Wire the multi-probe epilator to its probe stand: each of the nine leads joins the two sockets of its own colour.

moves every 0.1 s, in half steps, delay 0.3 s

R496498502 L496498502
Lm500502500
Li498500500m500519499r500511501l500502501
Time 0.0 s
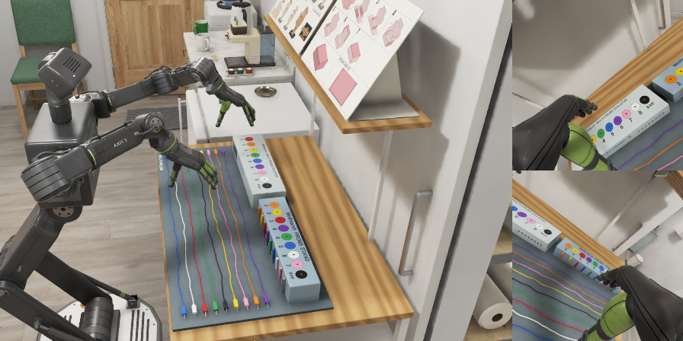C533 R463718568499600500599500512096t515488623i521606624m504606625r487607622l472604602e386676509 L490720668500600500401500486096t515512623i521394624m504394625r487393622l472396602e422705718

Li496500500m500544485r500542494l502524507
Li495500500m501554462r502563467l506554496
Lm502539457r503549448l507560468
Li498500500m502516470r502521458l505537455
Lm501504488l501510466
Lm500501494
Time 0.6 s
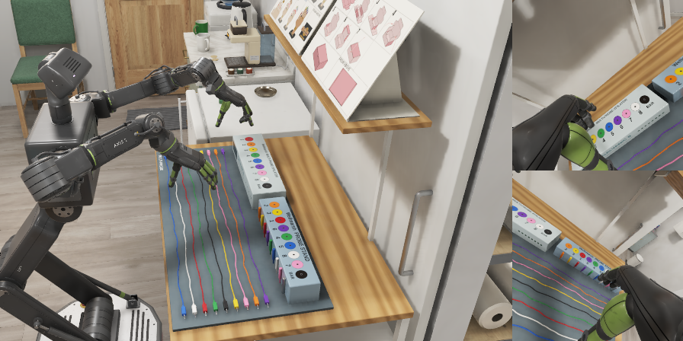C533 R463718568499600501599501512096t515488623i521606624m504606625r487607622l472604602e386676509 L490720668500600500401500486080t515512623i517394624m505440608r488439612l475425609e422705718

L499498502m500500496r500500498l500498495
Rm500498500 Lr500500498l500499497
Ri498500500m500481499r500489501l500498501 Lr500500498l501500498
Ri496500500m500456485r500458494l502476507 Lr500500498
Ri495500500m502446462r502437467l506446496 Lr500500498
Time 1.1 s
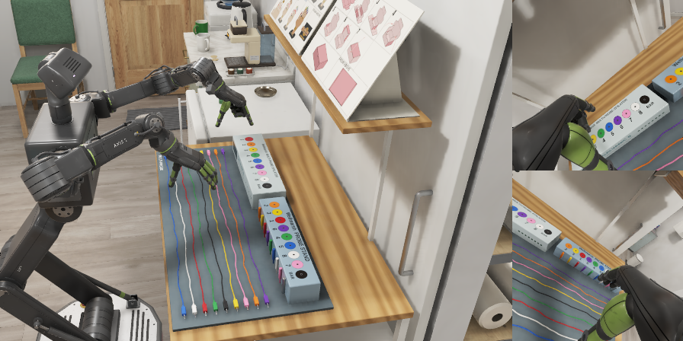C533 R463718568499600501599501512096t515488623i521606624m504606625r487607622l472604602e386676509 L490720668500600500401500486072t515512623i515394624m506456575r490460569l478461561e422705718

Rm502461457r503451448l507440468
Ri498500500m502484470l505463455 Lr500499499
Rl501490466
Rm500499494
Rm500500496r500500498l500502495
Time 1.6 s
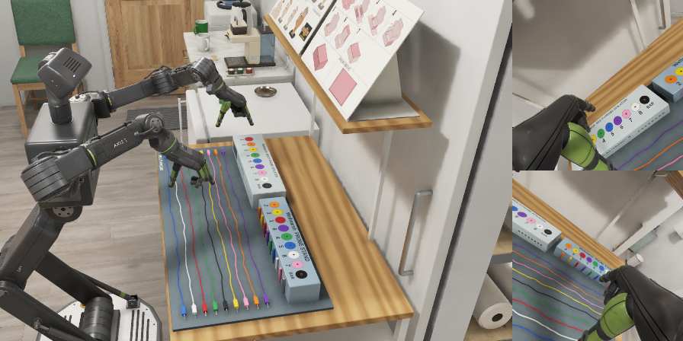C533 R463718568499600501599501512072t515488623i516604624m506545584r490540580l478540585e386676509 L490720668500600500401500486072t515512623i515394624m506456575r490460567l479461560e422705718

Rr500501496l501501497 B499496501
Rr500501496 B496486504
Rr500500498l500500499 B493472509
Rr500500499 B490461513
B488453514
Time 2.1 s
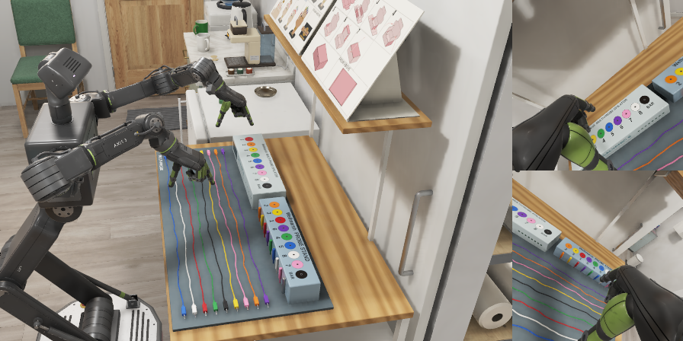C533 R463718568499600500599501513072t515488623i515606624m506544575r490540568l479539560e386676506 L490721668500600500401500485072t515512623i515394624m506456575r490460566l479461560e421705716

B488451514
B489454514
B490462512
B493474509
B497487504
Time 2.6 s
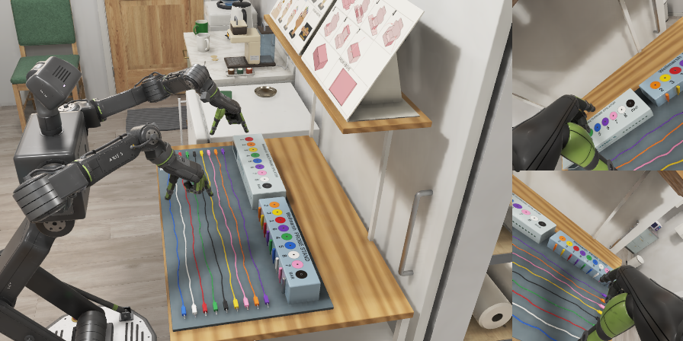C533 R463718548500600501598500517072t515488623i515606624m506544575r490540566l479539560e390676484 L485720649500600500402500481072t515512623i515394624m506456575r490460566l479461560e414705695

hold
hold
hold
hold
hold
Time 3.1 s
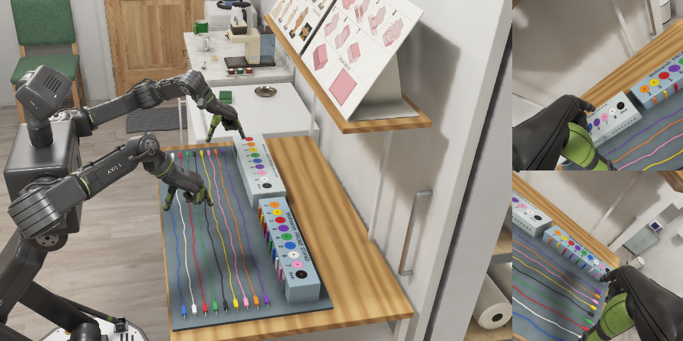C533 R464718542499600500598501519072t515488623i515606624m506544575r490540566l479539560e392675478 L483720644500600500402500479072t515512623i515394624m506456575r490460566l479461560e412705689

hold
hold
hold
hold
R498498499
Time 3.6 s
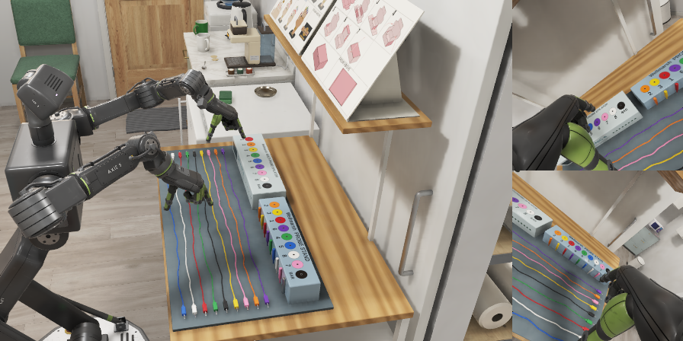C533 R464718541499600501598500519072t515488623i515606624m506544575r490540566l479539560e391676477 L483720643500600500402500479072t515512623i515394624m506456575r490460566l479461560e412705689

R502496485499502497500
R509492468500506496500
R517492451500510493500
R522492431501514491500e482530477
R525496416499516490500e478538472 L497498501
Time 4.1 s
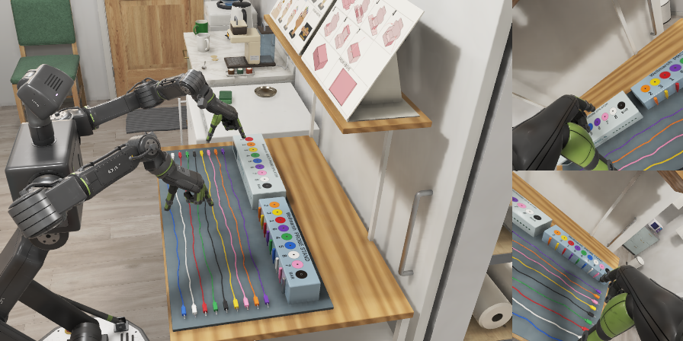C533 R464717540500600500598499518072t515488623i515606624m506544575r490540566l479539560e390678476 L483720643500600500402500479072t515512623i515394624m506456575r490460566l479461560e412705689

R527502401499518490500e480552468
R528512392498518492500e483562468
R527526387497520493500e488570471
R527542389496520495500e495582473
R528558397497518498500e504590479
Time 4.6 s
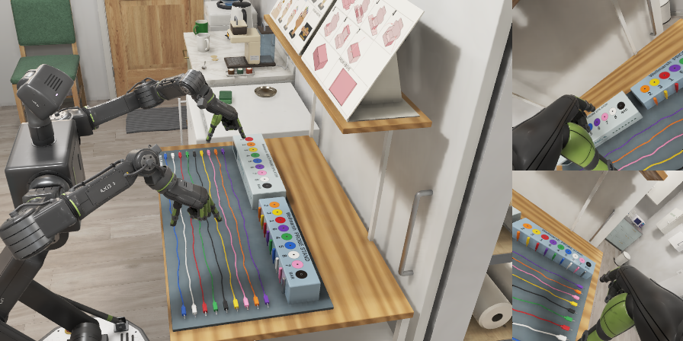C533 R471717521508600501600492506072t515488623i515606624m506544575r490540566l479539560e386687469 L483720643500600500402500479072t515512623i515394624m506456575r490460566l479461560e412705689

R530572412494514501500e513590487
R534584432492510505500e533594497
R539590456490506508500e543596506
R544594483486502510500e556590519
R550584510482494510500e568578531
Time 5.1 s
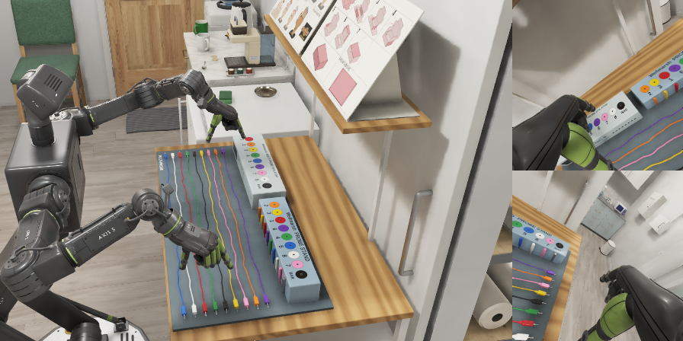C533 R481733490510599496599490490072t515488623i515606624m506544575r490540566l479539560e388715463 L483720643500600500402500479072t515512623i515394624m506456575r490460566l479461560e412705689

R557576534477490509500e578570542
R559558552476486508500e586550552
R562538567471484508500e586538559
R561518576469482504500e584522562
R555500578467482500500e576508563
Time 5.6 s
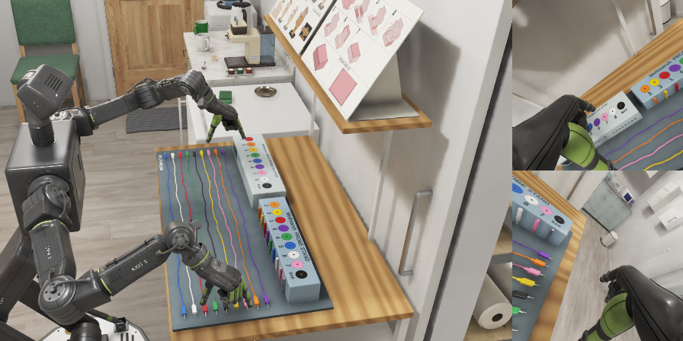C533 R494756490501598482600498494072t515488623i515606624m506544575r490540566l479539560e406735472 L483720643500600500402500479072t515512623i515394624m506456575r490460566l479461560e412705689

R550486579466482497500e569498563
R543474574467484496500e561490560
R535466567468486494500e553484555
R531462560471488493500e544482549
R523464550477490495500e536484544
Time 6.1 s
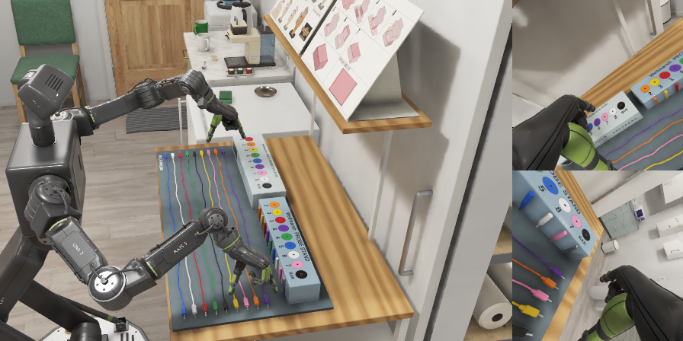C533 R509759507503590456600502510072t515488623i515606624m506544575r490540566l479539560e423737486 L483720643500600500402500479072t515512623i515394624m506456575r490460566l479461560e412705689

R515470536482494495500e525484532
R510476525487496494500e517488522
R503486514
R498494506498498499500
hold
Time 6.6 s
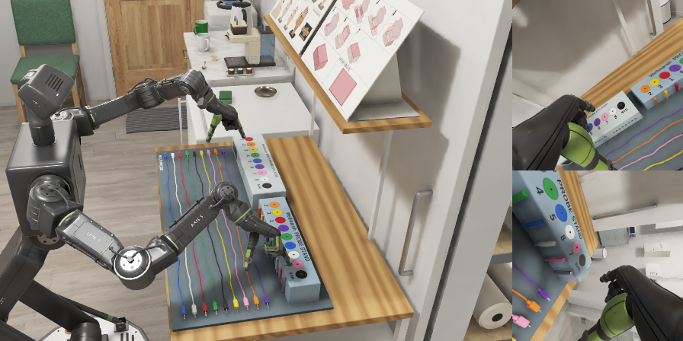C533 R518750521512576436598501519072t515488623i515606624m506544575r490540566l479539560e434733498 L483720643500600500402500479072t515512623i515394624m506456575r490460566l479461560e412705689

hold
R497498501
hold
R496496500
R494494501
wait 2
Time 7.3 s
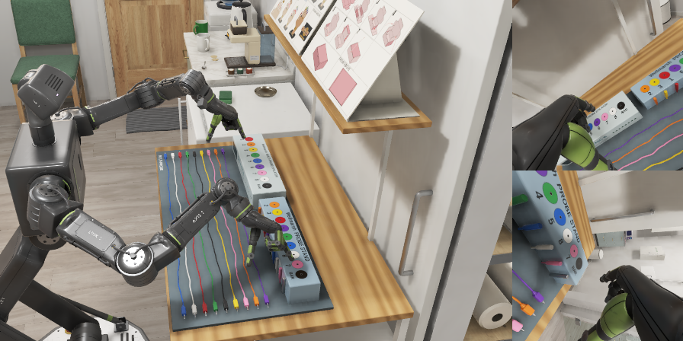C533 R519748523514574435598500521072t515488623i515606624m506544575r490540566l479539560e435732499 L483720643500600500402500479072t515512623i515394624m506456575r490460566l479461560e412705689

hold
R497502501t500508502i500493502 L496504514504500500500t500492502i500507502
R497506501t500512502i500489502 L495510530511500502500t500488502i500511502
R496510502t500512501i500487501 L493520552515500502500t500488501i500513501
R496514502t500510500i500489500 L492528568517500503500t500490500i500511500
R496520502t500509499i500490499 L490534583517500503500t500491499i500510499
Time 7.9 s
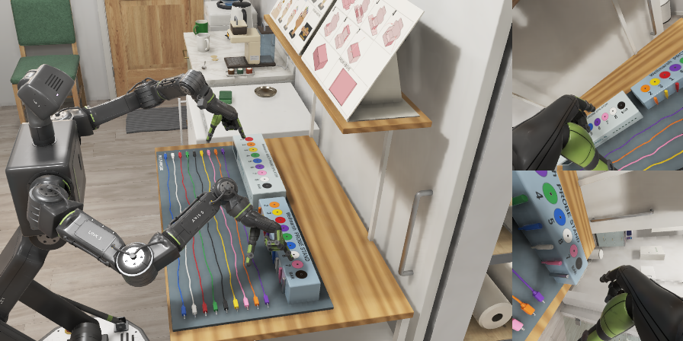C533 R518748523514574435598500521065t515492624i515601625m506544575r490540566l479539560e435732499 L483721645499600502402500479065t515508624i515399625m506456575r490460566l479461560e412705690

R496522502t500510500i500489500 L490538591518500505500t500490500i500511500
R497520501t500511500i500488500 L490540591518500505500t500489500i500512500
R497522501t500511500i500488500 L490540591519502503500t500489500i500512500e464514541
R497522501t500509500i500488500 L491538593519502503500t500491500i500512500
R497522501t500509500i500488500 L490538591518500505500t500491500i500512500
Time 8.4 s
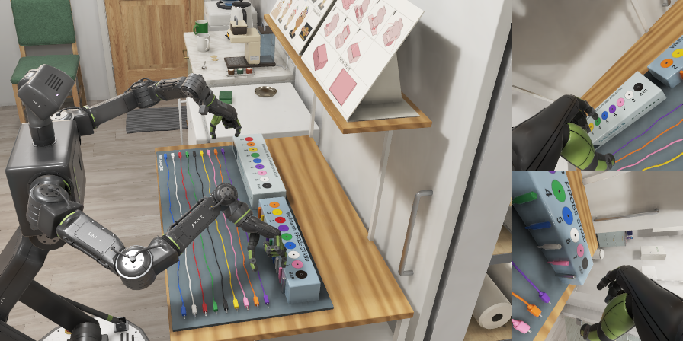C533 R518753523514574435598500521041t515508624i515584625m506544575r490540566l479539560e434734498 L482729663496599517402500479041t515492624i515416625m506456575r490460566l479461560e406709698

R499522502t500509500i500495500 L490540591518500505500t500491500i500505500
R499522502t500511500i500494500 L490540591519500503500t500490500i500505500
R497522501t500509498i501488497m500500499r500500499l500500499 L490544591518500502500t500496499i500507499m500500499r500500499l500500499
R497522501t500503500i500497500m500499500r499500500l501500500 L491544589518500502500t501483494i503522493m500500497r500500497l500499498
R497522501t501512497i501489497m500500499r500500499l500500499 L490548586519500503500t500494498i500506498m500500499r500500499l500499500e474514519
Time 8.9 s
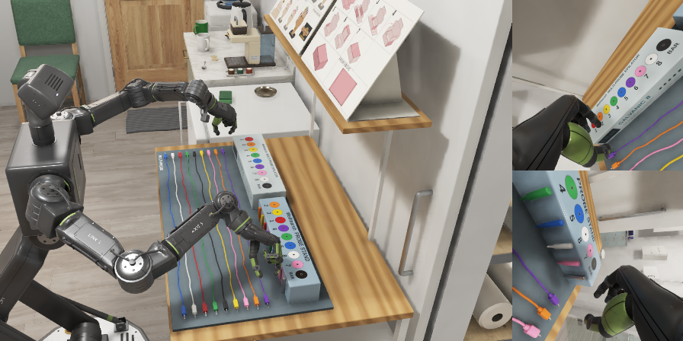C533 R518761523514574435598500521015t515525625i516566626m506544575r490540566l479539560e433738498 L479741691492593535402500479016t515475625i516434626m506456575r490460566l479461560e395715709

R497522501t502524491i503480491m500500497r500500497l500500497 L490552583518500505500t501484495i502512495m500500498r500500498l500500499
R498522499t499498501i499505501m500500501r500500501l500500501 L491558577518500505500t500505502i499493503m500500502r500500501l500500501
R498522499m500500501r500500501l500500501 L492564568519500503500t501495499i501504499m500500499r500500499l500500499
R498520499t499491503 L495568544519500503500t499508503i498489503m500500502r500500502l500500501
R498516499 L497566517518500502500
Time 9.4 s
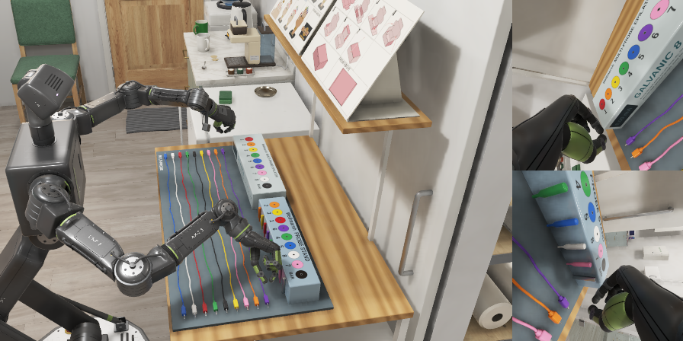C533 R518767523514574435598500521000t516540622i517551622m506544573r490540565l478539558e432740498 L477753713489586549402500479000t516462621i517449622m506456573r490460565l479461559e388719714

R498512499 L497556501515500502500
R498508499500502500500 L498538496511502502500
L499518497507500500500
hold
hold
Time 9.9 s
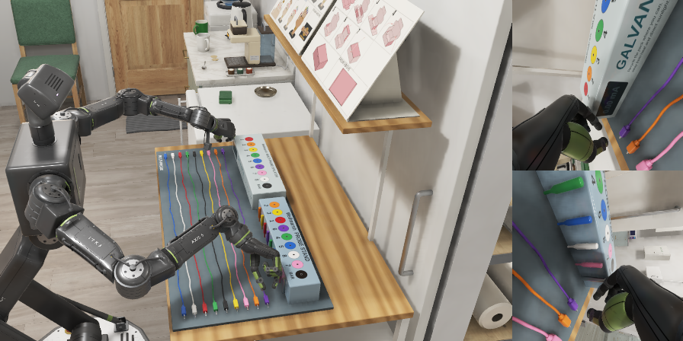C533 R518772523514574435598500521007t515531625i515562625m506544574r490540566l478539559e431742498 L476771724486576564402500479007t515469624i515439625m506456575r490460566l478461559e387727715

hold
Li500498501
hold
R494506498493498500500 L497506498508500503500i500499500
R488524500479498496500 L493520493520500506500e514506490
R487536501471498493500 L492532490529500507500e522510483
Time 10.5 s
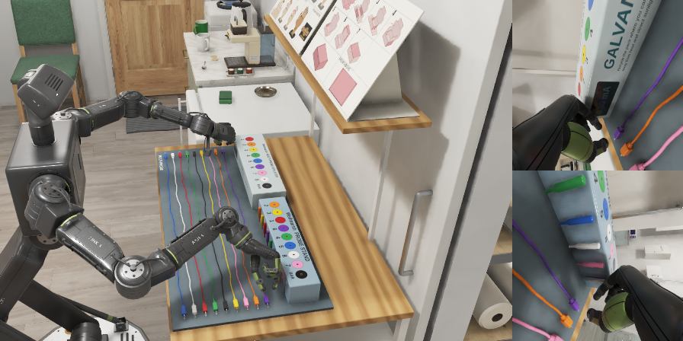C533 R518773523513574434598500520007t515531625i515562625m506544574r490540566l478539559e431742498 L476773724486574565402500479008t515469624i515437626m506456575r490460566l478461559e388727714

R489538502471498493500 L497532493529500507500
R496528502480498494500 L500526496521500504500
R505514503 L506514499
R506506502 L506506502
R502510501500500500500 L501510503
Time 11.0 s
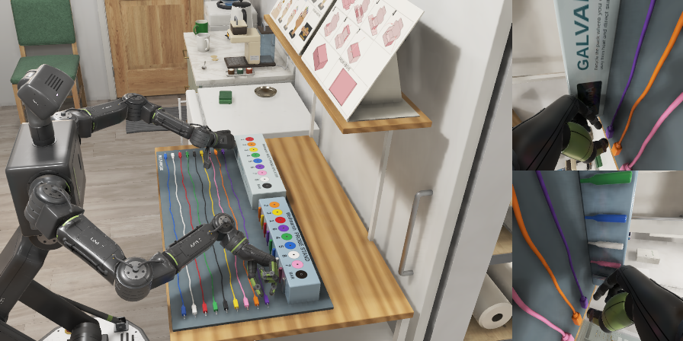C533 R516780523518559421598500522007t515531625i515562625m506544574r490540566l478539559e431747501 L475779723483559579402500479008t515469624i516437625m506456575r490460566l478461559e393731710

R500512500 L501512503
hold
Lt501500500
Rt501500499
hold
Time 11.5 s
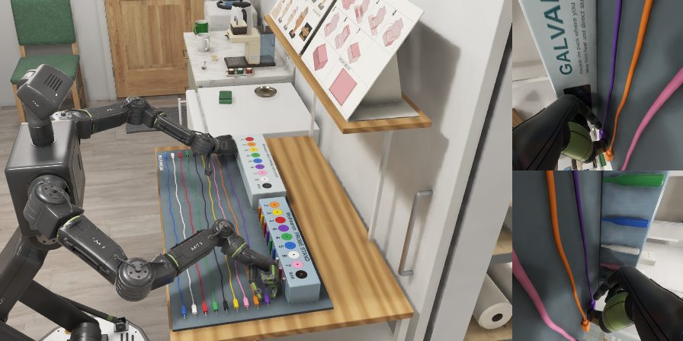C533 R518783523518558420598500522007t514531625i515562625m506544574r490540566l478539559e432748502 L476782723484558580402501480007t514469624i516437625m506457574r490460566l478461559e393732710

Lt502500500
Rt501499500
R500498500 L500502500m499500500
Rt501498501
Lt502501500
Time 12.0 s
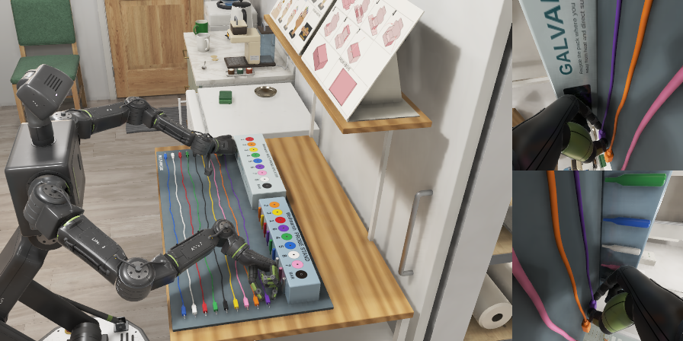C533 R518783523518558420598500522006t515532624i515562625m506544574r490540566l478539559e432748502 L476782723484558580402501480007t515469624i515437625m507457574r490460566l478461559e393732710

Lm500499501
hold
Rt500504500i500495500 Lt501496500i500504500
Rt500505500
Rt500505500i501495500 L500500500i501505500
Ri501495500 Lt501495500i501506500
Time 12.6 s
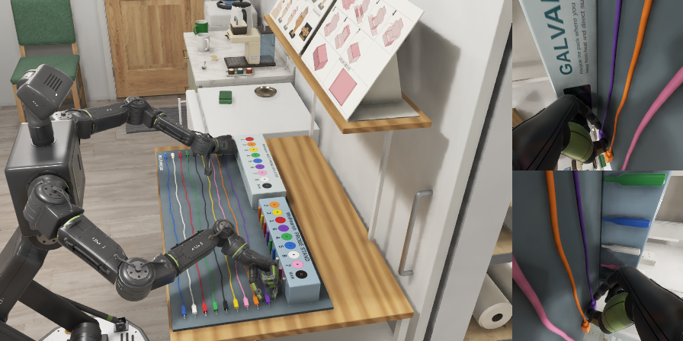C533 R518783523518558420598500522007t515530624i515562625m506544574r490540566l478539559e432748502 L476782723484558580402501480007t515469624i515437625m506457574r490460566l478461559e393732710

Rt500506498i501494498 Li501507499
Rt502516494i503484493m500500497r500501498l501500498 Lt500495500i501509499
Rt503526489i505475488r500500497 Lt501500500i501509499
Rt502520492i503481491m500500497r500500497l501501497 Lt501494498i502510497m500499500r500500499
Rt501511497i502488496m500500497r500500497 Lt502483494i504520492m500500497r500500497l501500498
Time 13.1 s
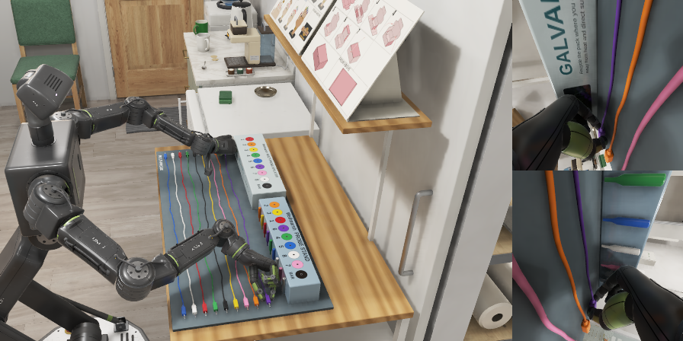C533 R518783523518558420598500522001t515534625i516558626m506544574r490540566l478539559e432748502 L476782723484558580402501480002t515465625i515439627m506457574r490460566l478461559e393732710

Rm500500497r500500497l501500498 Lt503473488i505529486
Rt501511496m500500497r500500497l500500498 Lt503473488i506531484m500500497r500500497l501500497
Rm500500497r500500497l500500498 L498502499498498503500i505532484m500500497r500500497
Lm500500497r500500497l501500498
Rt502512496m500500497r500501497l500501498 Lt504473488m500500497r500500497l500500498
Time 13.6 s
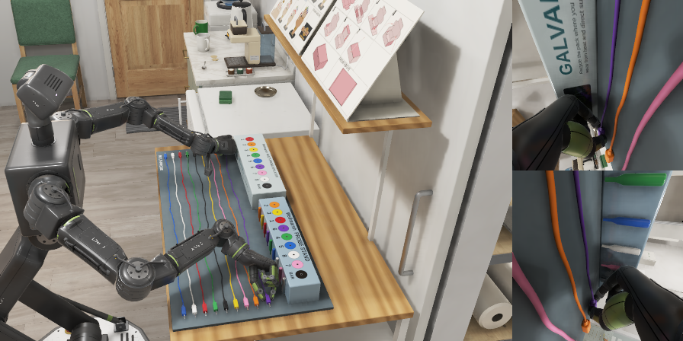C533 R518783523518558420598500522000t515535624i516557625m506544569r490540561l479540556e432748502 L476782724485557581402502480000t515462624i516441627m506457572r490460564l479461558e393732710

R498498499 L498500499m500500497r500500497l500500498
R498486499503502499500m500500497l500501498 L498490499494496501500
R497472498508506498500 L497476501490494496500t505473488m500500497r500499498l500499498
R492454497518508495500m500501498r499501499l500501499e500482488 L492452502485490490500
R484442495526512493500e497476479 L484436499476486485500
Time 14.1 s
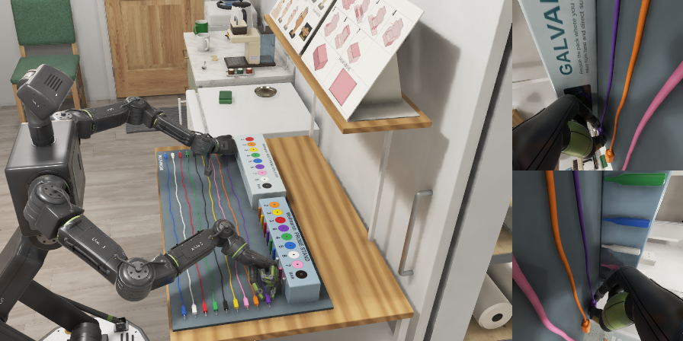C533 R518783523518558420598500522001t515535624i516557625m506544565r490541557l479541552e432748502 L476782723485557581402501481000t514462624i516442626m506456567r490460560l479461554e393732710

R473434495531514491500 L470432495474484481500t504480492i503524489m500499498r500499498l500499498
R465434495531514491500r500502499 L463434491474484481500t504488496i502516494
R470436507531516491500 L472436480474484481500t503486495i501518493r499499499l500499499
R476440523533516493500r500501500 L487440468472484480500t503483494i501521492r499498499
R485444535532514494500 L501444461472484480500t503486495i502516494e503480499
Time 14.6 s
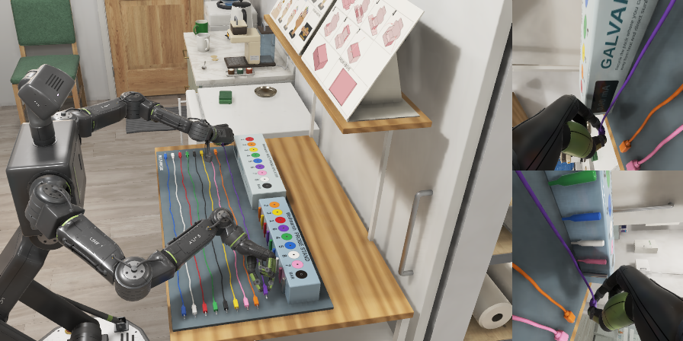C533 R515771523515571431599492513001t515535624i516557625m506545562r490542556l478542551e430743497 L473771723485571569405508471000t514462624i518442626m506456564r490459557l478459552e388727714

R490446541532514494500 L506446457474484481500
R494448543533516493500 L511448453475486479500
R494454546531516491500 L514452452475486479500
R499454549531516491500 L520454453472484480500
R504458550531516491500 L524460454472484480500
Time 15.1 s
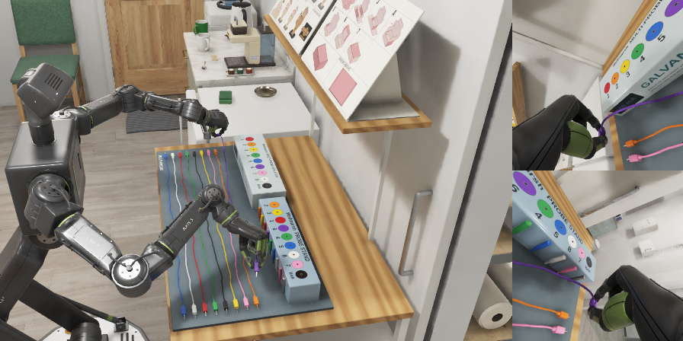C533 R509755532512589456598483493001t515535624i516557625m506545562r490543556l478542551e433740499 L471754712493589545413516453000t516464624i516442626m506455563r490457556l478458551e387722715

R509466553533514493500 L530468453475486479500
R515472555533514493500 L534472453475486479500
R520478555531516491500 L539478454472486480500
R522484554531516491500 L542486456472486480500e533498474
R526492557532514490500e515504543 L547492456475484479500
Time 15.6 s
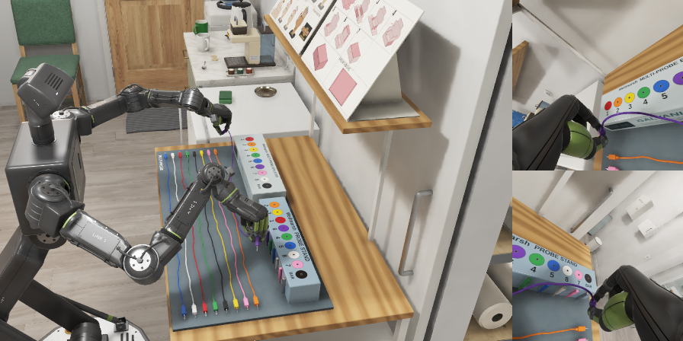C533 R511745547515597483595481474001t515535624i516557625m506545562r490543556l478542551e438739510 L479745698506597522424519437000t516464624i516443626m506455563r490457556l478458551e394721710

R530498554532514490500 L549496460475484479500
R532500551531514491500 L551500461473486478500
R532508551531514491500t502513496i502487495 L550508463473486478500t502484495i503516494
R533514549532516490500t502512496i502488495 L549514464473486478500t501485496i502515495
R532522544534516491500 L547520471475486479500t501485495
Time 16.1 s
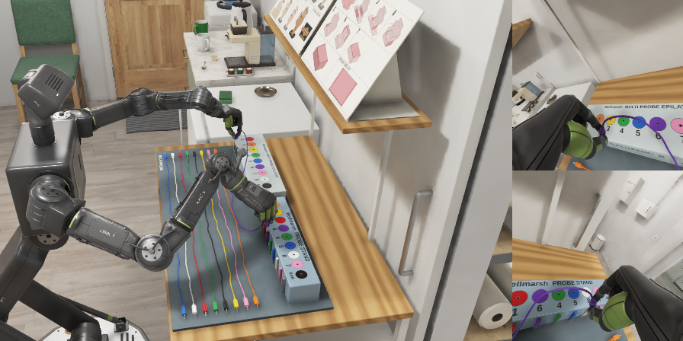C533 R519743563522597510588485455001t515535624i516557625m506545562r490543556l478542551e442740522 L493742686523597499438514423000t516464624i516443626m506455563r490457556l478458551e403723703

R525532528533514493500i502489496 L534530484475484479500
R517536511531514491500 L520536494475484479500t502486495i503516494
R511532502526512493500 L509534501478488482500
R504524500520510494500 L503524502484492485500
R501512498512506496500 L501512503489494491500
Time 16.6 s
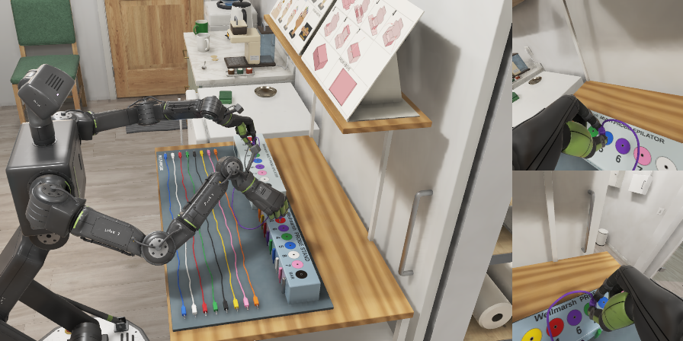C533 R528749574531588535580495440001t516535624i516557625m506545562r490543556l478542551e441748529 L506749678543588481451505413000t515463624i516442627m506455563r490457556l478458551e406731698

hold
L498496499500500500500
hold
R497498501 L498500496
R498506511 L504508486
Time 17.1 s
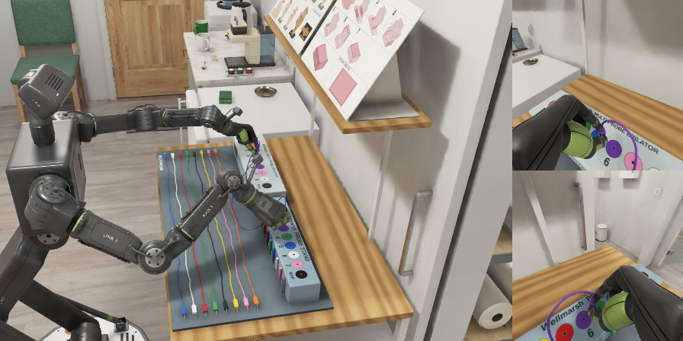C533 R529753575537582544576500435001t516535624i517557625m506545562r490543556l478542551e439752528 L508753679552582475457500410000t515464625i516442626m506455563r490457556l478458551e404735699

R502514520 L511514476
R503516521 L514514474
R501512517 L511510479
R498508511 L504506486
R497506505 L500506493
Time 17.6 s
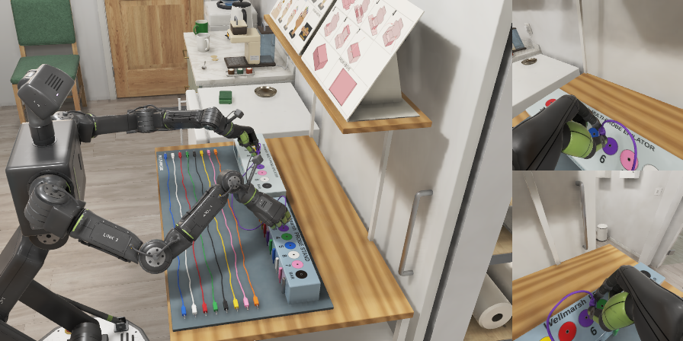C533 R530756578537582544576500435001t516535624i517557625m506545562r490543556l478542551e439752531 L509755675552582475456500410000t515464625i516442626m506455563r490457556l478458551e406736696

R497508501 L499508497
R497512501 L498512499
R498514499e499502497 L497514501
R498514499e499500497 L497512501
Rt502514495i502485494 L498508499
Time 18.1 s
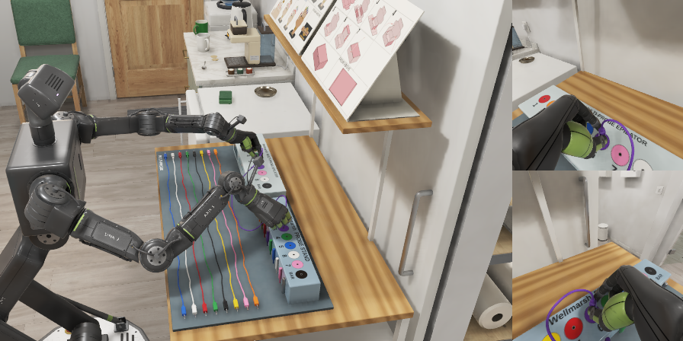C533 R530758580537582544576500435001t516535624i517557625m506545562r490543556l478542551e439753532 L511758673552582475456500410000t515464625i516442626m506455563r490457556l478458551e407737694

Rt501517494i502482492 Lt502483494i503518493
R500512500t501519493i503480491 Lt502480493i503521492
Rt501522491i504478490 Lt502477491i503523490
Rt502525490i505476489 L498506499t502475489i504526488
Rt501526489i503474487 Lt503473488i506529487
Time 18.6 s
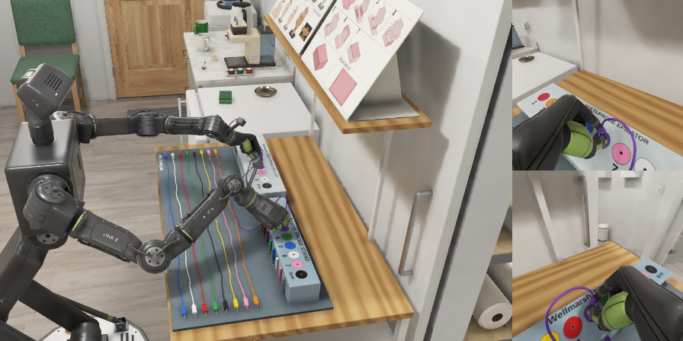C533 R530760580538581544576500435000t517535624i516556625m506545562r490543556l478542551e439754531 L511760673552582475456500410000t516464625i517442626m506455563r490457556l478458551e407738694

R498506499 Lt503472487i506530485
R497500501 Li506530485
R497492501
R497488501
R498488499t502520492i504480491
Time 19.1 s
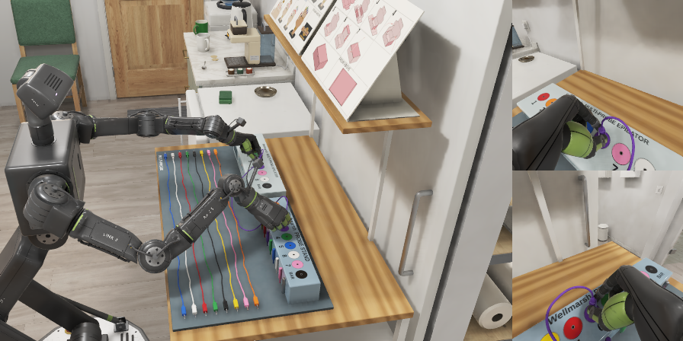C533 R530759580538581544576500435000t517536624i516556625m506545562r490543556l478542551e439754531 L511760673552581475456500410000t516463624i516442626m506455563r490457556l478458551e407738694

R497492501t501512496i502488495
Rt500511497i502489496
hold
hold
hold
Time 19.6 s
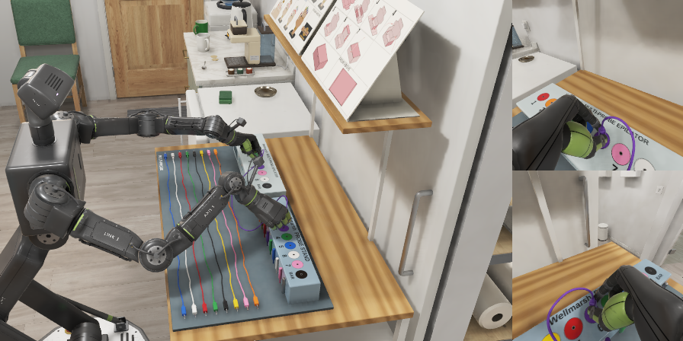C533 R530758580537582544576500435001t516535624i516557625m506545562r490543556l478542551e439753531 L511760673552582475456500410000t516463624i516442626m506455563r490457556l478458551e407738694

hold
R499498497
R502498497
R502500497
R498502499
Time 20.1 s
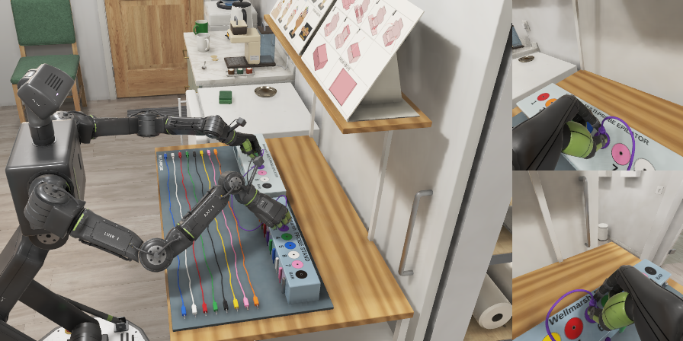C533 R530758580537582544576500435001t516535624i516557625m506545562r490543556l478542551e439753531 L511760673552582475456500410000t516463624i516442626m506455563r490457556l478458551e407738694

R498506499
R498508499
R498510499
R497510501t501513495i502487495 Lt502472487
Rt502516494i503484494
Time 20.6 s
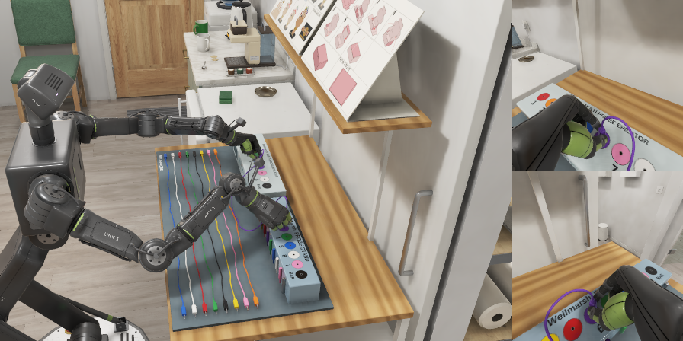C533 R531759580537582544576500435001t516535624i516557625m506545562r490543556l478542551e439753531 L511760673552582475456500410000t516463624i516442626m506455563r490457556l478458551e407738694

Rt501518493i503481492
Rt502521492i504479491
Rt502523490i505477489
Rt502526489i505474487
R497500501
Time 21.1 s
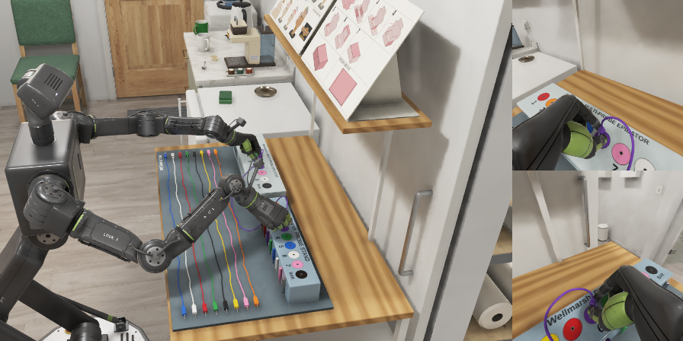C533 R531759580538582544576500435000t516536624i516557625m506545562r490543556l478542551e439754531 L511760673552582475457500410000t516463624i516442626m506455563r490457556l478458551e407738694

R497492501
R497488501
R498486499t502519493i503481492
R498490499t501511497i501488496
hold
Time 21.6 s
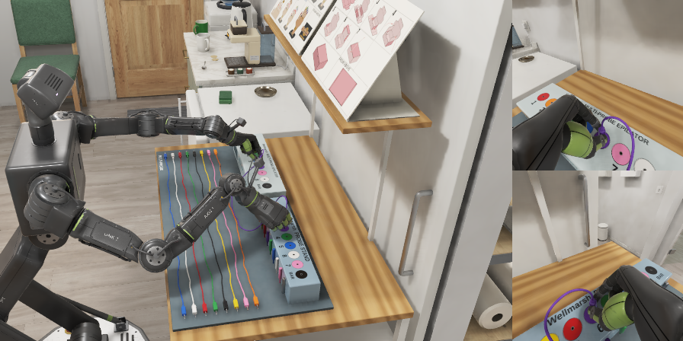C533 R531759580537582544576500435000t516536624i517557625m506545562r490543556l478542551e439753531 L511760673552582475456500410000t516463624i516442626m506455563r490457556l478458551e407738694

Rt503511497
Rt504512496
hold
hold
hold
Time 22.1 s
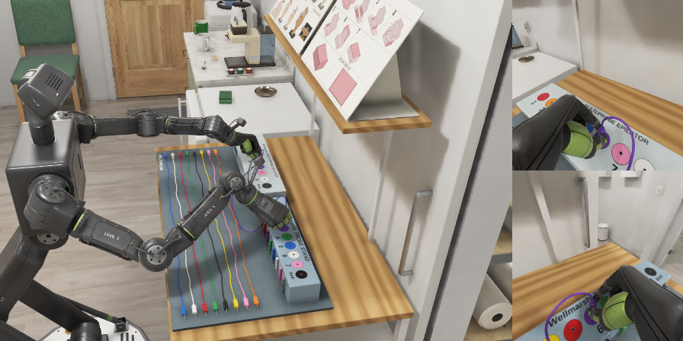C533 R531758580537582544576500435001t515535624i516557625m506545562r490543556l478542551e439752531 L511760673552582475456500410000t516463624i516442626m506455563r490457556l478458551e407738694

R494498506
R489498510
R491502506 Lt502473488
R496504502
R498506499
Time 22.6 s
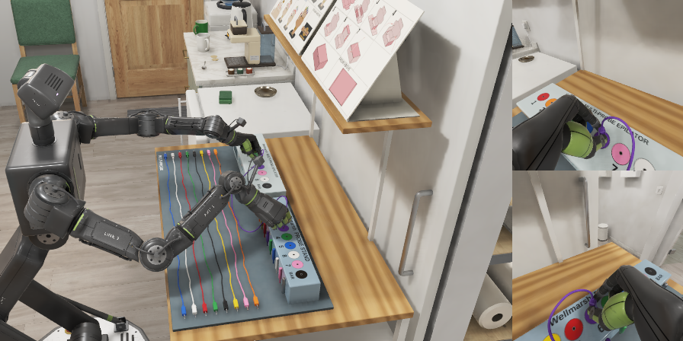C533 R530758580537582544576500435001t516535624i516557625m506545562r490543556l478542551e439753532 L511760673552582475456500410000t516463624i516442626m506455563r490457556l478458551e407738694

R498508499
R498508499
R498508499
hold
R497502501t500511496
